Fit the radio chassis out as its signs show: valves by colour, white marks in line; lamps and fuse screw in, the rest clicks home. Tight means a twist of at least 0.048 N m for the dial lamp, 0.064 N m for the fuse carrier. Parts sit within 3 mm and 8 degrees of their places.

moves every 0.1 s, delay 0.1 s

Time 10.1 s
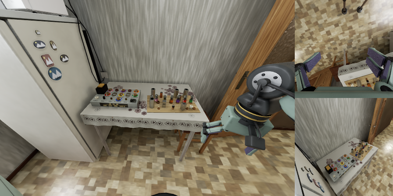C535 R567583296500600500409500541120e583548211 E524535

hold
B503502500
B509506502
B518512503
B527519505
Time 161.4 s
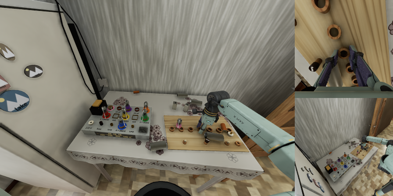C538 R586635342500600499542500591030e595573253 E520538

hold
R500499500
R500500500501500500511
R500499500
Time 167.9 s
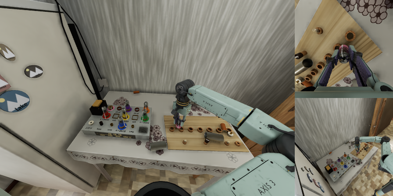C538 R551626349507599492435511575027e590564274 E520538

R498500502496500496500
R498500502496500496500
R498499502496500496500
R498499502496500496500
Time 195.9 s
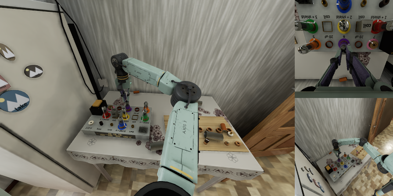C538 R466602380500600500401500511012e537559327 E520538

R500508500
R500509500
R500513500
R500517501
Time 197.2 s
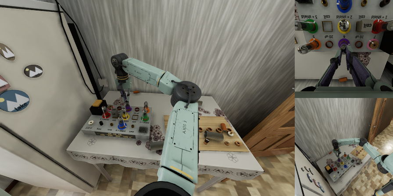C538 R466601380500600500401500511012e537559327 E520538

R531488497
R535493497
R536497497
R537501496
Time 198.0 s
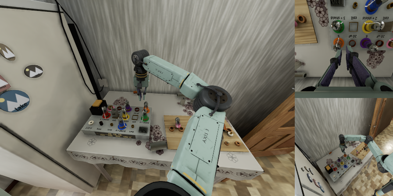C538 R494598377500600500401500511012e557557315 E520538

R508510499e506502496
R502506500e502502499
R500505500
R500506500
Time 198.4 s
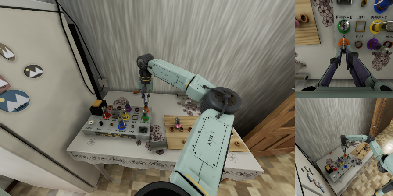C538 R499602376500600500401500511012e561557313 E520538

R500508501
R500510501
R500513500
R500516500
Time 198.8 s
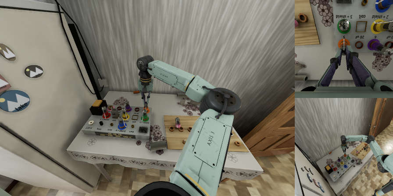C538 R499604377500600500401500511012e561558313 E520538

R500517501
hold
hold
R500509501
R500501501
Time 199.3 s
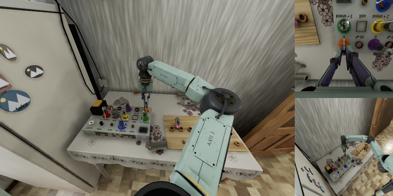C538 R499604377500600501401500511012e561558314 E520538

R499494500
R499488498
R499486490
R499487483
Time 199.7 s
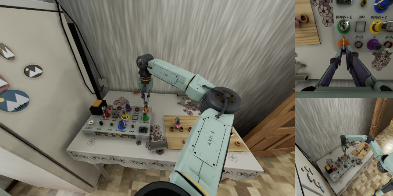C538 R499602376500600500401500511012e561557313 E520538

R498492479
R497496476
R498500475
R498504477
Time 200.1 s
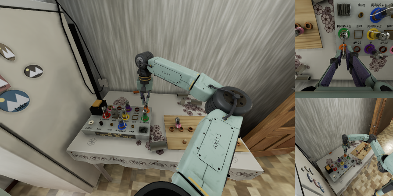C538 R498598367500600501401500511012e564554309 E520538

R498509481
R498512485
R499509492
R500506498
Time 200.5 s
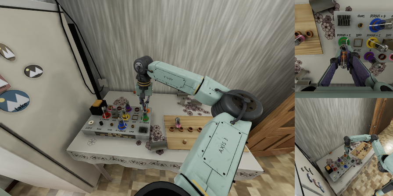C538 R497601359500600501401500511012e568555305 E520538

R500505501
R500507500
R500509500
R500510500
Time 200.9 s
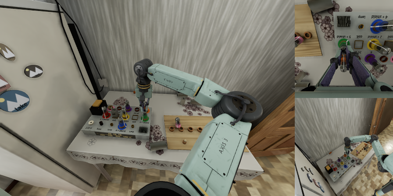C538 R497603358500600500401500511012e568557305 E520538

R500513500
R500516500
R500517500
hold
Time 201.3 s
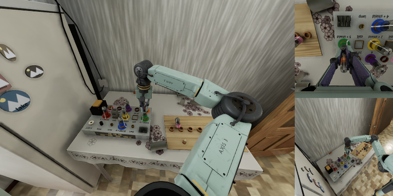C538 R497604359500600501401500511012e569557306 E520538

hold
R500509500
R499501500
R499494500
R497488501
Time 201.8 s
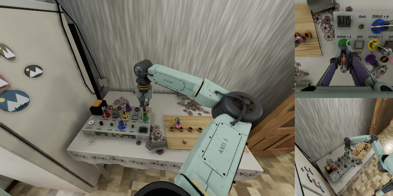C538 R497604358501600500401501511012e568557305 E520538

R488484501
R477485502
R469489503
R465493504
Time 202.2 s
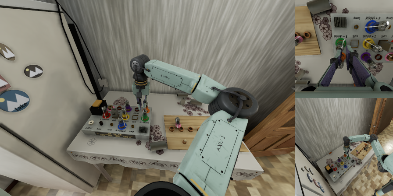C538 R492598359500600500401500510012e564554308 E520538

R463497503
R463501503
R464505504
R466508504
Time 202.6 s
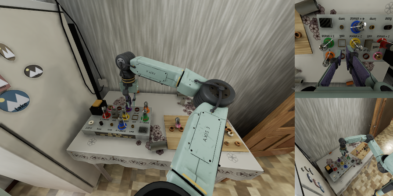C538 R476596361500600500401500511012e553551316 E520538

R474511502
R483513501
R493510501
R498506500
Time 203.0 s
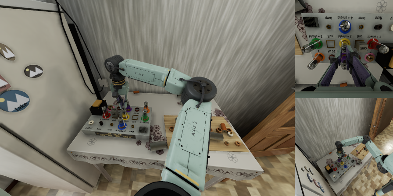C538 R464601362501600500401501511012e544552322 E520538

R500506500
R501507500
R501508500
R500509500
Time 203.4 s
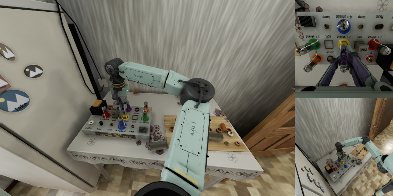C538 R464604362500600500401500511012e544554322 E520538

R500513500
R500517500
hold
hold
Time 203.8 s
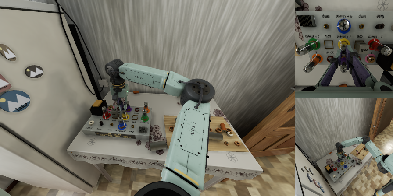C538 R464604362500600501401500511012e544554323 E520538

R500509500
R500501500
R499494500
R499488498
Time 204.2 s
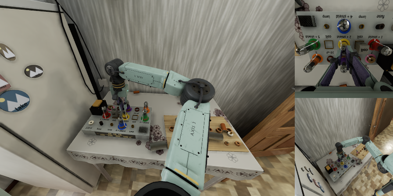C538 R464604362500600500401500511012e544554322 E520538

R499486490
R499488483
R499492478
R498496477
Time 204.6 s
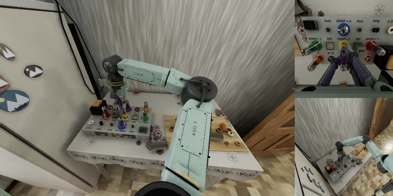C538 R463599358500600500401500511012e545551321 E520538

R497500476e505492494
R498504477e505495495
R498508481
R498512485
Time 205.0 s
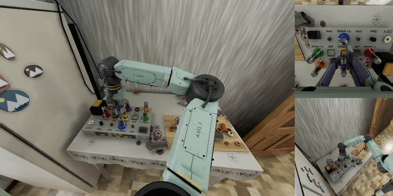C538 R462599348500600501401500511012e547549318 E520538

R499510492
R500506498
R501505500
R500507500
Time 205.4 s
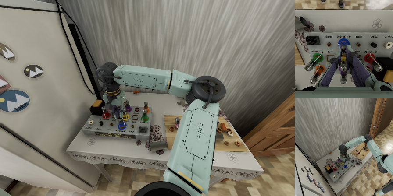C538 R462602344500600500401500511012e548550318 E520538

R500508500
R500509501
R500513501
R500517501
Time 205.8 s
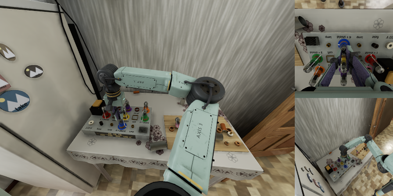C538 R462604344500600501401500511012e548551319 E520538

hold
hold
R500509501
R500501501
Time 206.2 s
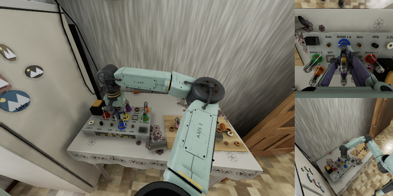C538 R462604344500600501401500511012e548551319 E520538

R501495500
R504490499
R514488497
R526491495500500500514
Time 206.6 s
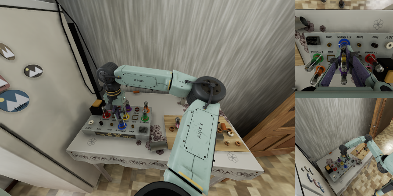C538 R463602343500600500401500511012e549550318 E520538

R538494492
R545497490
R549500489
R552501489
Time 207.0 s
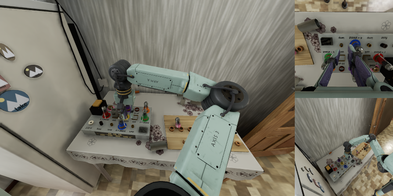C538 R478599340500600500401500511026e562551309 E520538

R554503489
R554505489
R554506489e533512456
R552507489499499499500e528499449
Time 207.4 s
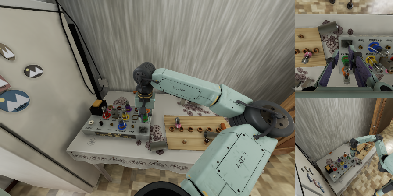C538 R501600335500600501401500511026e579557292 E520538

R553509488e524499447
R552510488e522509450
R551512490500500500500e516503449
R552515489e512504450
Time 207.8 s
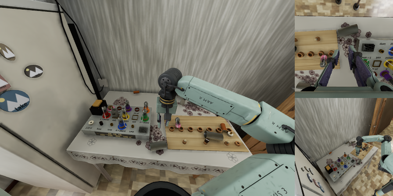C538 R524604330500600500400500510026e590560270 E520538

R549517489e510513457
R547522490
R539524492
R528524494
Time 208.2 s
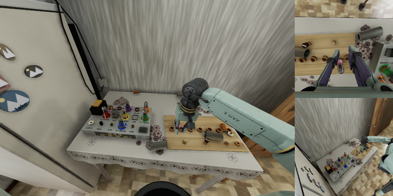C538 R546612325499600500400499510026e594565250 E520538

R517524497500499499500
R507520499
R501513500
R500506500
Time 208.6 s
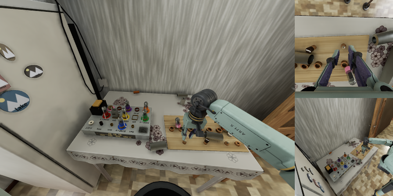C538 R554622323500600500400500509026e596572243 E520538

hold
hold
hold
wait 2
R500506500
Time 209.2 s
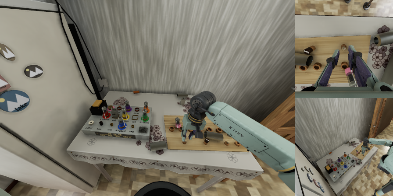C538 R554623323500600500400500509026e596573243 E520538

R500511500
R501513500
R501513500
R500512500
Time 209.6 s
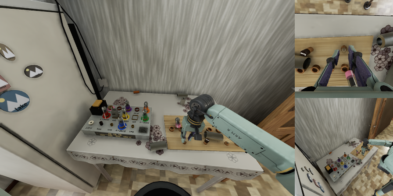C538 R554628323500600500400500509026e596575243 E520538

R500509500
R500505500
hold
hold
